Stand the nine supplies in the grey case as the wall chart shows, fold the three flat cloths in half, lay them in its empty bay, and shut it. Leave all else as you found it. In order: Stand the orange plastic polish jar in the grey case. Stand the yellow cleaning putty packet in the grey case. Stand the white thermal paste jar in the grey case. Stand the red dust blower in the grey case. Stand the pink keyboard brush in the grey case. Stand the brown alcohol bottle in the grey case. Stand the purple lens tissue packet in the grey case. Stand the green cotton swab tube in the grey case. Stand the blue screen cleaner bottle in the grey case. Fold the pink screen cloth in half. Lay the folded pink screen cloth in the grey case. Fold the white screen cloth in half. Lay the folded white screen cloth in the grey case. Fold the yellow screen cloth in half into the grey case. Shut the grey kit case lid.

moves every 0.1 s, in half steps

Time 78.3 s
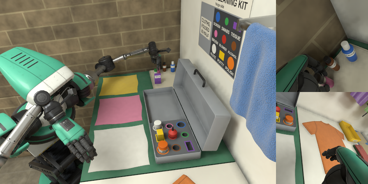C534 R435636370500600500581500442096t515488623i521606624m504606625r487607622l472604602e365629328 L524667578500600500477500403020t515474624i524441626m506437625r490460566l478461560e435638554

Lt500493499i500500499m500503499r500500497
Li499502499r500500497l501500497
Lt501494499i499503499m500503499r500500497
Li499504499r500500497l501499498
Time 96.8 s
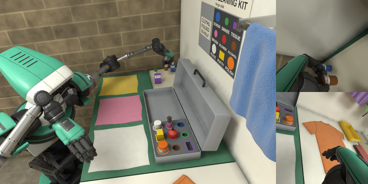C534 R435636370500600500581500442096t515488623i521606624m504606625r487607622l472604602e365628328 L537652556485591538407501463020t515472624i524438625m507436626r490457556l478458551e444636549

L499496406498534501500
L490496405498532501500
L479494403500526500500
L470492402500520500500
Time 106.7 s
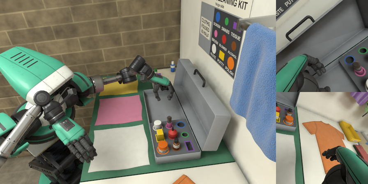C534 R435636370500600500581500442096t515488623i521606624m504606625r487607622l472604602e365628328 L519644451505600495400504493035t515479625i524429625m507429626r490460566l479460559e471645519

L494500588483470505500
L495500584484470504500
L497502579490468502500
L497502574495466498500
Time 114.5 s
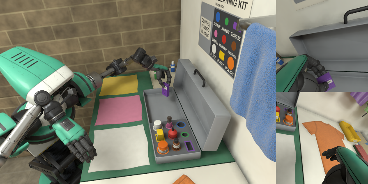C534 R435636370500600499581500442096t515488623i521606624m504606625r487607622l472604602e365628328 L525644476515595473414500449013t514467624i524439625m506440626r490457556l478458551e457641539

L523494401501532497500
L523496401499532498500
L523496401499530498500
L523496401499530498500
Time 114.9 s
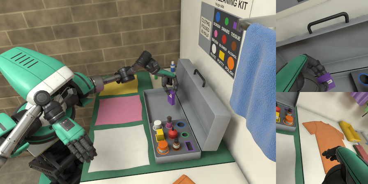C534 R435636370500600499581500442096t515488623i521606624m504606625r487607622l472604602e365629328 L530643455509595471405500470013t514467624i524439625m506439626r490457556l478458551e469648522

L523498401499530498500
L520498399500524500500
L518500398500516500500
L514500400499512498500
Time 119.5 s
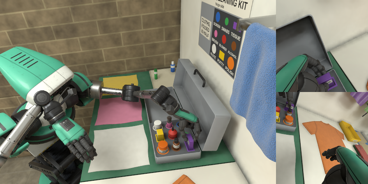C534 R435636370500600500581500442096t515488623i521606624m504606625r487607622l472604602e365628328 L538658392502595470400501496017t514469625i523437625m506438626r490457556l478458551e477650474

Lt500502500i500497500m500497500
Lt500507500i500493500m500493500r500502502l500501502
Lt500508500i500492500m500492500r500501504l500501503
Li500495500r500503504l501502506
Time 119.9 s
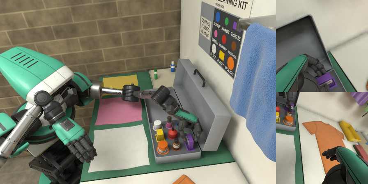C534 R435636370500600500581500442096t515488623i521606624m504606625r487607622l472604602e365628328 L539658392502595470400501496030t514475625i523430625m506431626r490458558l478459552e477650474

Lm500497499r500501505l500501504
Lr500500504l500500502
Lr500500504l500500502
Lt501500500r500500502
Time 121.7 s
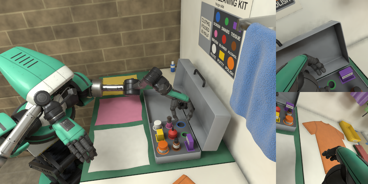C534 R435636370500600500581500442096t515488623i521606624m504606625r487607622l472604602e365628328 L533644412504597474400501490034t515478625i523429625m506428625r490460566l478461560e478647484

L473498599508492503500e496506581
L473498599508492503500
L471500600508494503500
L471500600508494503500
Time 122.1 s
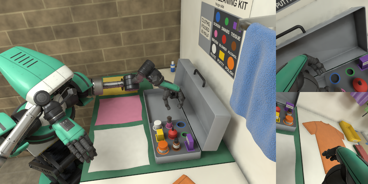C534 R435636370500600500581500442096t515488623i521606624m504606625r487607622l472604602e365628328 L527644432504598479401501485034t515478625i523429625m506428625r490460566l478461560e477649501

L473498601508492503500e479492583
L473498599507492502500e471480591
L473498599508492503500e464480589
L473498601508492503500
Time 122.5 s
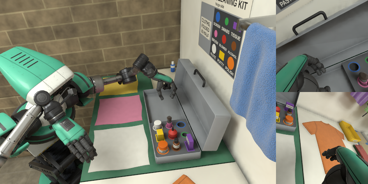C534 R435636370500600500581500442096t515488623i521606624m504606625r487607622l472604602e365628328 L522644453504599484402500479034t515478625i523429625m506428625r490460566l478461560e471646519

L475498600508490503500
L481500600507490502500
L488500599505490502500
L493500602505490502500
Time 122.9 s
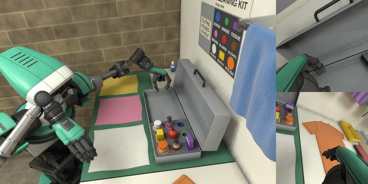C534 R435636369500600500581500442096t515488623i521606624m504606625r487607622l472604602e365628328 L519644474504599488404500472034t515478625i523429625m506428625r490460566l478461560e460642535

L496500603506488504500
L497500602505488502500
L497502600505488502500
L497502602505488502500e422460542
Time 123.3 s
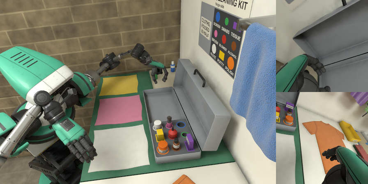C534 R435636370500600500581500442096t515488623i521606624m504606625r487607622l472604602e365628328 L518645495503600492407500464034t515478625i523429625m506428625r490460566l478461560e444632549

L497500602505488502500e429470532
L497500602505488502500e435476526
L497500602505488502500e440480522
L497502602505488502500
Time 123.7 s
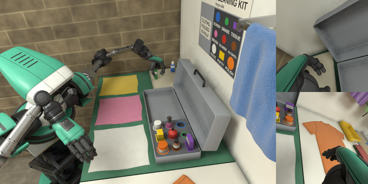C534 R435636370500600500581500442096t515488623i521606624m504606625r487607622l472604602e365628328 L518645516502600495410499457034t515478625i523429625m506428625r490460566l478461560e430626554

L497502602505488502500
L499502601505488502500
L499504601504488500500
L497504602504488500500
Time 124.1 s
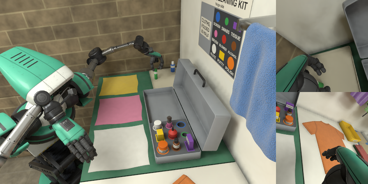C534 R435636370500600500581500442096t515488623i521606624m504606625r487607622l472604602e365628328 L518646537501600498414500449034t515478625i523429625m506428625r490460566l478461560e421624556

L497508596504488500500
L499518580504492500500
L499524563503494501500
L499524546
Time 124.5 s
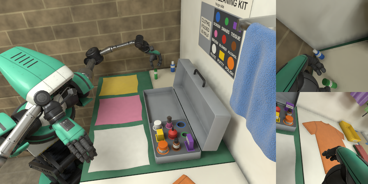C534 R435636370500600500581500442096t515488623i521606624m504606625r487607622l472604602e365628328 L518650553500600500417500444034t515478625i523429625m506428625r490460566l478461560e416624557

L499516530
L501508514
hold
hold
hold
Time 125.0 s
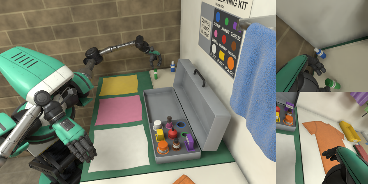C534 R435636370500600500581500442096t515488623i521606624m504606625r487607622l472604602e365628328 L518652556500600500417500444034t515478625i523429625m506428625r490460566l478461560e415624557

L497506499
L496514500
L496524501
L496530501
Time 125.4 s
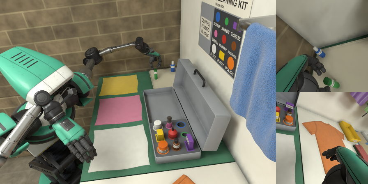C534 R435636370500600500581500442096t515488623i521606624m504606625r487607622l472604602e365628328 L517654556500600500417500444034t515478625i523429625m506428625r490460566l478461560e414624558

L496534501
L499532503
L500528500
L500520500
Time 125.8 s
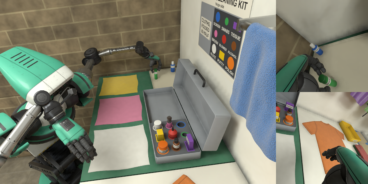C534 R435636370500600500581500442096t515488623i521606624m504606625r487607622l472604602e365628328 L517661556500600500417500444034t515478625i523429625m506428625r490460566l478461560e413624558

L500510500
hold
hold
hold
Lt500494500i500505500m500504500
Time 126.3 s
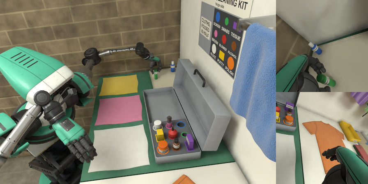C534 R435636370500600500581500442096t515488623i521606624m504606625r487607622l472604602e365628328 L517663556500600500417500444034t515478625i523429625m506428625r490460566l478461560e413625558

hold
Lt500494500i500505500m500504500
Lt500495500i500505500m500504500
Lt500495500i500505500m500504500
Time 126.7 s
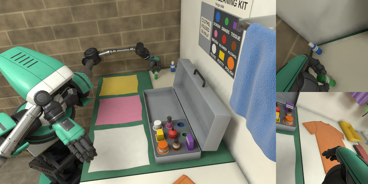C534 R435636370500600500581500442096t515488623i521606624m504606625r487607622l472604602e365628328 L517663556500600500417500444020t515470625i523436625m506434625r490460566l478461560e413625558

Lt500495500i500505500m500504500
Lt500497500i500503500m500504500
Lt500500499i500500499m500505500
Lt500494498i500502499m500501499
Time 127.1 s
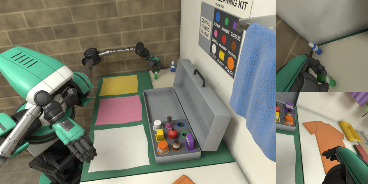C534 R435636370500600500581500442096t515488623i521606624m504606625r487607622l472604602e365628328 L517663556500600500417500444017t515470625i524438625m506438626r490460566l478461560e413625558

Lt501489497i499504499m500501499r500500498l501499498
Li499505499r500500497
Lm500504499r500500497l501499497
Lr500500497
Lm500504498r500500497l500500498
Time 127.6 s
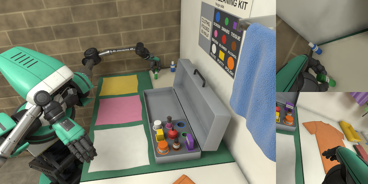C534 R435636370500600500581500442096t515488623i521606624m504606625r487607622l472604602e365628328 L517663556500600500417500444015t515467624i524438625m507436625r490460563l479460556e413625558

Lr500500497l500500498
Li499506498r500500497l500500498
Lt501491497r500499497l500499498
L500492500t501490497r500499497l500499498
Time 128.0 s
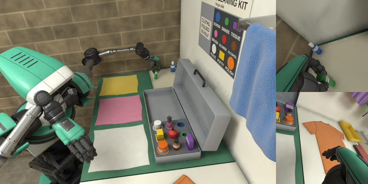C534 R435636370500600500581500442096t515488623i521606624m504606625r487607622l472604602e365628328 L517663556500600500417500444015t515467624i524438625m507436625r490459559l478460554e413625558

L500478500l500499498
L499460498m499504499r500499498l500499498e506504500
L499444496500498500500
L500440483500500500500t501489497r500499499
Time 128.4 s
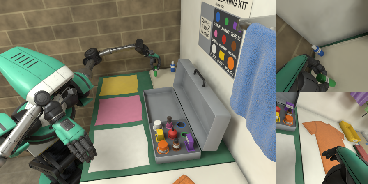C534 R435636370500600500581500442096t515488623i521606624m504606625r487607622l472604602e365629328 L517655556500600500417500444015t515467624i524438625m506437625r490458557l478458551e414625558

L502446462500506500500
L503462437500512500500i499506498m500505498r500499499
L505480414500516500500
L506492401500516500500i499507498
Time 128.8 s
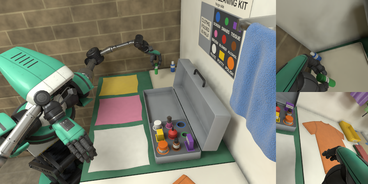C534 R435636370500600500581500442096t515488623i521606624m504606625r487607622l472604602e365628328 L518647544500600500413500450015t515467624i524438625m506437625r490457556l478458551e418624557

L506498396498518501500t501488497
L504498397498518501500
L505496399500518500500
L507496398500518500500
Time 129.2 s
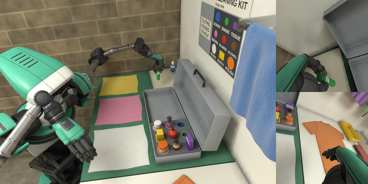C534 R435636370500600499581500442096t515488623i521606624m504606625r487607622l472604602e365629328 L519647523500600500408500461014t515467625i524439625m506437625r490457556l478458551e426625555

L506498396498518501500e559524485
L507498398498516501500
L510496399500518500500
L514498400500518500500
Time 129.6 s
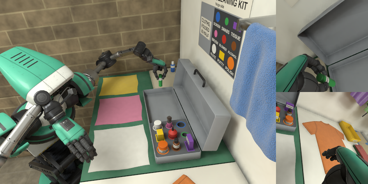C534 R435636370500600499581500442096t515488623i521606624m504606625r487607622l472604602e365628328 L520646502500600500404500473014t515467625i524439625m506437625r490457556l478458551e440630551

L516498399500520500500
L520496399497522499500
L523496401500522500500
L524498402500522500500
